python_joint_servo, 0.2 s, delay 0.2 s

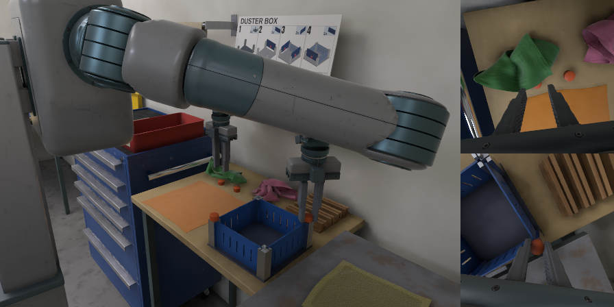R joints 72 48 -95 111 71 -77 6, 531 -248 947, 0 0 -100, 87 -50 0, 25. L joints 72 42 -97 106 -109 75 -106, 553 214 927, 0 0 -100, 12 -99 0, 43. Torso joints 876. Base. Camera -95 -774 1428, 54 77 -36, 82 -57 1
right.servo_j([1.250, 0.833, -1.656, 1.945, 1.239, -1.351, 0.108])
right.gripper.move(0.025)
left.servo_j([1.252, 0.729, -1.690, 1.842, -1.899, 1.317, -1.852])
left.gripper.move(0.043)
torso.move(0.876)
base.move(0.000, 0.000, 0.000)

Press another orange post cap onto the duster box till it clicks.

right.servo_j([1.249, 0.835, -1.657, 1.946, 1.239, -1.350, 0.107])
right.gripper.move(0.040)
